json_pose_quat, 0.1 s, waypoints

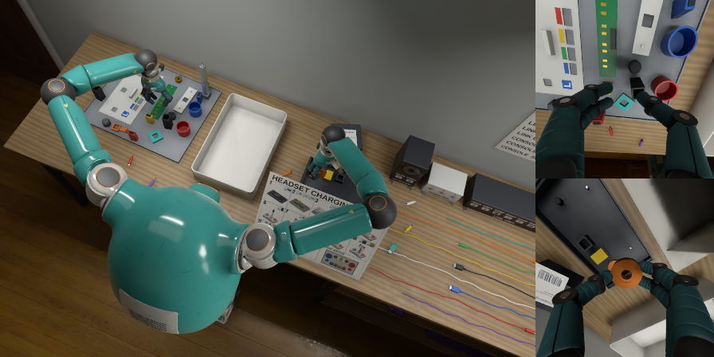R 453 -317 154, -1 -2 -100, -83 56 0, 34, tips 0 -25 145, 12 26 147, -12 25 146. L 501 355 138, 0 0 -100, 2 -100 0, 32, tips 0 25 145, 12 -24 147, -12 -24 146. Base. Camera -247 -303 1492, 41 10 -91, 36 -93 6
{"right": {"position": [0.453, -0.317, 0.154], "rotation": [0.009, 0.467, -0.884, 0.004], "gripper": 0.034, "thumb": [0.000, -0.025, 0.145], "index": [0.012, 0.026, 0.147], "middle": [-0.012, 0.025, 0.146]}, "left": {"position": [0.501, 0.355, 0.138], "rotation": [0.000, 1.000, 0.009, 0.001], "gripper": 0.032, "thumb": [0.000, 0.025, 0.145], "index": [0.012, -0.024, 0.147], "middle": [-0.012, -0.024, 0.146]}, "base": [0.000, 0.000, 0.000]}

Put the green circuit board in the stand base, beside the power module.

{"right": {"position": [0.454, -0.316, 0.154], "rotation": [0.011, 0.467, -0.884, 0.004], "gripper": 0.019, "thumb": [0.000, -0.017, 0.143], "index": [0.012, 0.020, 0.145], "middle": [-0.012, 0.019, 0.145]}, "left": {"position": [0.538, 0.372, 0.106], "rotation": [-0.001, 1.000, 0.013, 0.001], "gripper": 0.026, "thumb": [0.000, 0.022, 0.144], "index": [0.012, -0.022, 0.146], "middle": [-0.012, -0.021, 0.146]}}
